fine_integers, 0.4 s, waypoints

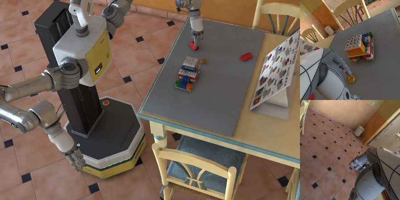R 371 -621 285, 0 0 -100, 90 -43 0, 104, tips 9 -10 133, 25 112 135, 7 113 135, -11 113 131. L 531 363 112, 0 0 -100, -57 82 0, 32, tips 13 -17 134, 17 -83 136, 7 -47 78, -11 -44 69. Base. Camera 1070 -1174 1608, -31 55 -78, 91 41 -7
37070,-62088,28477,-26545,-16774,8,10370,877,-990,13309,2489,11225,13492,651,11268,13534,-1137,11308,13135,53143,36258,11191,9437,-29922,20,3189,1306,-1720,13446,1703,-8346,13602,679,-4712,7756,-1090,-4398,6899,0,0,0

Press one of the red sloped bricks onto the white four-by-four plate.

37074,-62062,28483,-26554,-16778,19,10370,878,-985,13311,2491,11221,13493,655,11266,13535,-1140,11305,13136,50536,41826,7313,13556,-28332,30,5179,1134,-435,13364,1648,-9765,13530,705,-4698,8063,-1027,-4337,7146,-1,4,4
